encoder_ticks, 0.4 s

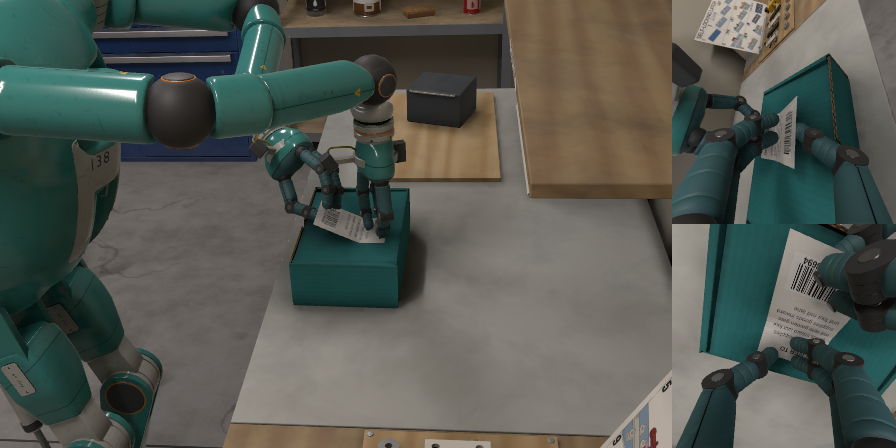R joints 97 30 -80 58 92 -83 -63, 588 -64 892, 1 0 -100, -36 93 0, 12, tips 0 -15 145, 12 14 146, -12 15 146. L joints 78 48 -81 116 13 -41 101, 502 -49 913, 59 -64 -49, -65 -2 -76, 14, tips 0 18 146, 12 -13 147, -12 -13 147. Torso joints 465. Base. Camera 729 -1319 1602, -14 86 -49, 99 13 -6
3155,2387,1142,2706,3094,1108,1328,12,0,-15,145,12,14,146,-12,15,146,2933,2596,1127,3373,2198,1583,3198,14,0,18,146,12,-13,147,-12,-13,147,465,0,0,2048

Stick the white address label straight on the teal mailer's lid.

3148,2381,1139,2696,3093,1114,1321,14,0,-16,147,12,17,147,-12,15,147,2937,2598,1128,3381,2206,1579,3199,12,0,15,145,12,-14,147,-12,-13,147,464,0,0,2048
